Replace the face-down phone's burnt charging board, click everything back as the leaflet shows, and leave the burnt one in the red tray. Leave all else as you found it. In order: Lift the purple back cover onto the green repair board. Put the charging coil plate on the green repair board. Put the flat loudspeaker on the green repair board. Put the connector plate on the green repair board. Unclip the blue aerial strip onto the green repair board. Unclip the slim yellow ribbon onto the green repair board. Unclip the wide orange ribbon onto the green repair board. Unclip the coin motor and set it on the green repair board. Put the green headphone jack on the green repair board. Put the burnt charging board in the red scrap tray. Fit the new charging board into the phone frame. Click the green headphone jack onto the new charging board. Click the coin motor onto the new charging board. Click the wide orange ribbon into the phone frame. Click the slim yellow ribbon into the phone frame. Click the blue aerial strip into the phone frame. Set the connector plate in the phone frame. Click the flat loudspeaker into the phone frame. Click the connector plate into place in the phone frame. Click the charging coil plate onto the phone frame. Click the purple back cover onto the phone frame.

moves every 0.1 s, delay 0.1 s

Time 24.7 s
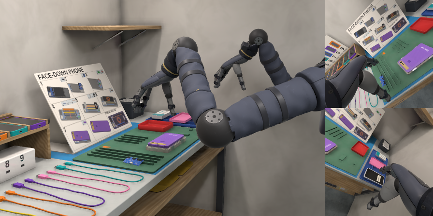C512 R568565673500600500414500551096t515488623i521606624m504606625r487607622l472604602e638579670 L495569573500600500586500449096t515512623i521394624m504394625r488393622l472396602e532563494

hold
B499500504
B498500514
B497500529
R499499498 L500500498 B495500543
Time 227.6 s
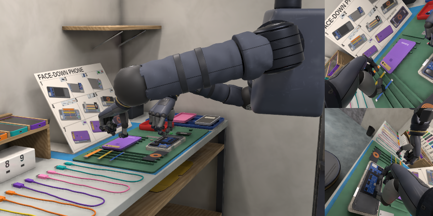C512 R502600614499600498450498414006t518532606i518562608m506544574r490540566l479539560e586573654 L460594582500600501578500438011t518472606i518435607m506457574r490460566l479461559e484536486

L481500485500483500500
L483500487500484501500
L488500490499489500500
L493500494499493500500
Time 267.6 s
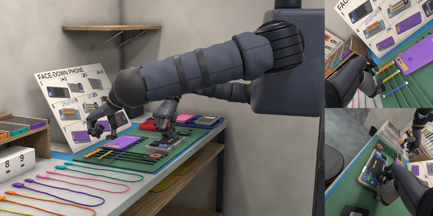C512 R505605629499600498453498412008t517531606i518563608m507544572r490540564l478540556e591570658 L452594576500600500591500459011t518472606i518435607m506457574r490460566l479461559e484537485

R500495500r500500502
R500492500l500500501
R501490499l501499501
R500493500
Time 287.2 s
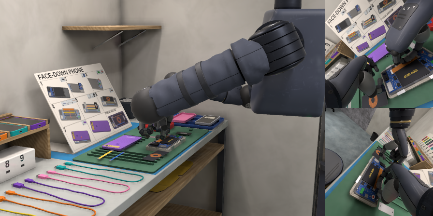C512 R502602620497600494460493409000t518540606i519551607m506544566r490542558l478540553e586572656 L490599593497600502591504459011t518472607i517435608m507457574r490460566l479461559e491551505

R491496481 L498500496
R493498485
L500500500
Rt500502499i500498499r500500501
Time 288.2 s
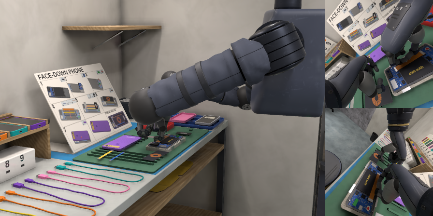C512 R499601615497600493460493409000t518540606i519551607m506544567r490541560l478540554e582573654 L490599592497600501591503459011t518472607i517435608m507457574r490460566l479461559e491551503

R500503500t500502499
R500505500i501498499
R500506500m500500501
R500506500
R500506499
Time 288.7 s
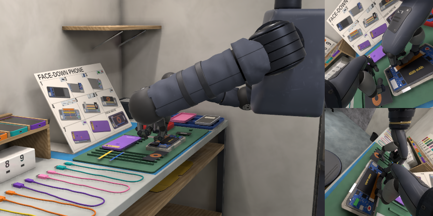C512 R499603615498600493460493409000t517540606i520551607m506544568r490541560l478540554e583573653 L490599592497600501591503459011t518472607i517435608m507457574r490460566l479461559e491551503

R500505499
R500504500
R500504500t501503499i500497499r500500501
Rt501507497i501494497m500500499r500501500
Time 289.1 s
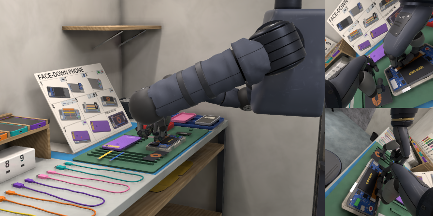C512 R499605615497600493460493409000t517540605i520551607m506544568r490541560l478540554e583574653 L490599592497600501591503459011t518472607i517435608m507457574r490460566l479461559e491551503

Rt501509495i501492495m500500497r500501498l500500499
Rt501510496i500491495l500501498
Rm500500497r500501497
Rm500501498l501501498
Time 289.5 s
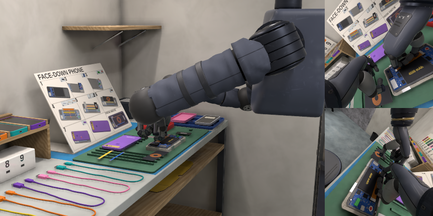C512 R499605615497600493460493409000t517540605i520551607m506544566r490542559l478541554e583574653 L490599592497600501591504459011t518472607i517435608m507457574r490460566l479461559e491551503

R501507500m500501498r500501498
R501509500l500500499
R501512500l500500499
R501513500
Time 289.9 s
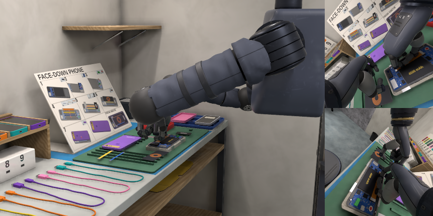C512 R499605615497600493460492409000t517541606i521551607m506545563r490543557l479542552e583574653 L490599592497600501591504459011t518472607i517435608m507457574r490460566l479461559e491551503

R501513500
hold
R501509500
R501506500
R501504500
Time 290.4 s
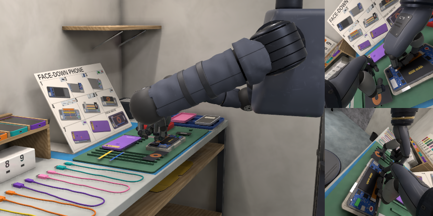C512 R499605615497600493460492409000t517540605i521551607m506545563r490543556l478542551e583574653 L490599592497600501591504459011t518472607i517435608m507457574r490460566l479461559e491551503

R501503500
hold
R500503500
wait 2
R500499500
R501496500
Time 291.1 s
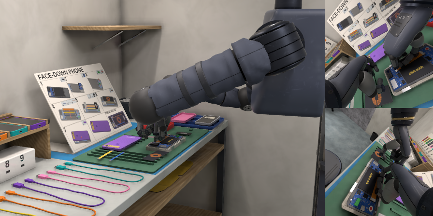C512 R499605615497600493460493409000t517541606i521551608m506545563r490543556l478542551e583574653 L490599592497600501591504459011t518472607i517435608m507457574r490460566l479461559e491551503

R500491500i500491494
R500489500m500500499
R500492500
hold
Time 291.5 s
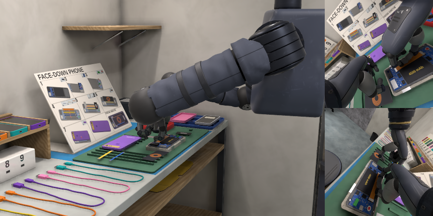C512 R499602615497600493460493409000t517541606i520551608m506545563r490543556l478542551e582573654 L490599592497600501591503459011t518472607i517435608m507457574r490460566l479461559e491551503

R500500500
hold
Rt502507496i501493495m500501499r499501498l500501499
Rt501502499i500497498m500501498
Ri500498498m500500501r500499500l500500501
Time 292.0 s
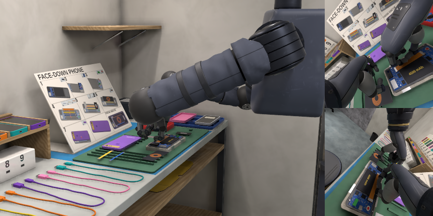C512 R499602615497600493460493409000t516541606i520551608m506545562r490543556l478542551e582573654 L490599592497600501591503459011t518472607i517435608m507457574r490460566l479461559e491551503

Rt501501499m500499504r500498503l501499503
Ri501499499m500498505r500498504l501498503
Rm500499504r500499503l501499503
Rr500500502 Lt500498499i500501499
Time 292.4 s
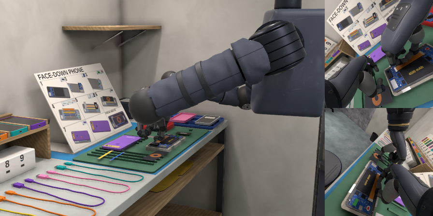C512 R499602615497600493460493409000t517540606i519551608m506544565r490542558l478541553e582573654 L490599592497600501591503459011t518472607i517435608m507457574r490460566l479461559e491551503

Rm500500502 L500496500t500497499i501503499m500500499r500500499l500500499
Rr500500501 L499492499i500502500m500499500r500501500l500500501
L493491496i500502499r500500499l501500500
L485494490i500501500r500500501l500500501
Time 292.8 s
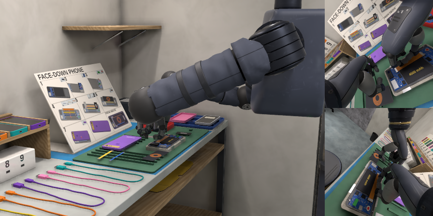C512 R499602615497600493460493409000t517540606i520551608m506544568r490542560l479541554e582573654 L489597592497600501591503459007t518469606i518437608m507457573r490460566l479461559e490550503

Rl500499500 L473497483i500502499r500500499l500500499
L462499477500501500500t500501500i500500501r500500501l500500501
L457500473t500500501l501500500e493489467
L457500473e494488468
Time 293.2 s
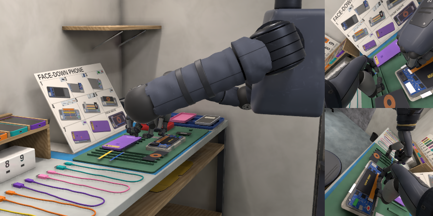C512 R499602615497600493460493409000t517540606i520551608m506544568r490542560l478540554e582573654 L477596584497600501591503458007t518469606i518438608m507456574r490460566l479461560e487547491

L457500474e496490471
L458501474r500500499e498492474
L460503475
L464508478500500500500
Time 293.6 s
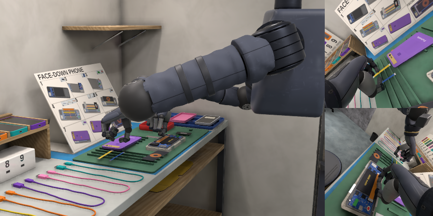C512 R499602615497600493460493409000t517540606i520551608m506544568r490542560l478540554e582573654 L459596573497600501591503458007t518469607i518437608m507456574r490460566l479461560e486543480

L474514484
L484517490
L493515496500501500500
L498512499
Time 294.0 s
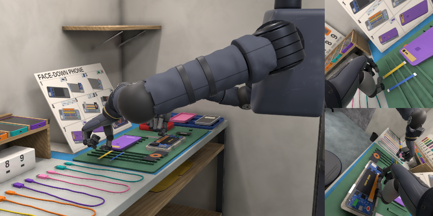C512 R499602615497600493460493409000t517540606i520551608m506544568r490542560l478540554e582573654 L449602567497600501591503458007t518469607i518437608m507456574r490460566l479461559e487545477

hold
L501502500
hold
hold
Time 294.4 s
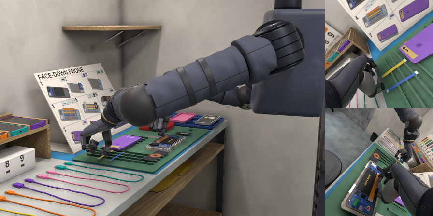C512 R499602615497600493460493409000t517540606i520551608m506544568r490542560l478540554e582573654 L449605567497600501590503457007t518469607i518437608m507456574r490460566l479461559e488546477

L500500500
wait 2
L501504499503496499500
L502508498506493498500
L502509498505495499500
L500507499
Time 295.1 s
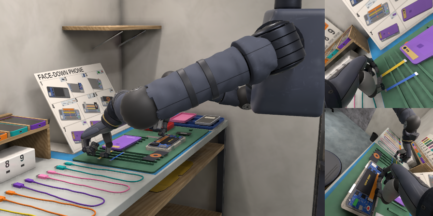C512 R499602615497600493460493409000t517540606i520551608m506544568r490542560l478540554e582573654 L449606567499600505593503462007t518469607i518437608m507456574r490460566l479461559e489548476

L500505500
L500503501
hold
hold
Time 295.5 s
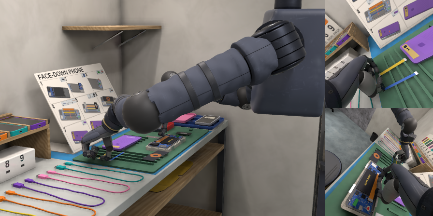C512 R499602615497600493460493409000t517540606i520551608m506544568r490542560l478540554e582573654 L449609567499600507593504464007t518469607i518437608m507456574r490460566l479461559e489549476

Lt500496500i501505500
Lt500495500
Li501506500
Li500506500
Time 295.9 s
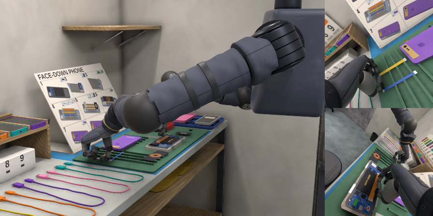C512 R499602615497600493460493409000t517540606i520551608m506544568r490542560l478540554e582573654 L449609567498600507593504464002t518466607i519441608m507456574r490460566l479461559e489549476

Li500505500
Lt500502499i500501499
Lt501499497i501503497m500500498r500499498l500500498
Lt500498497m500500497r500500497
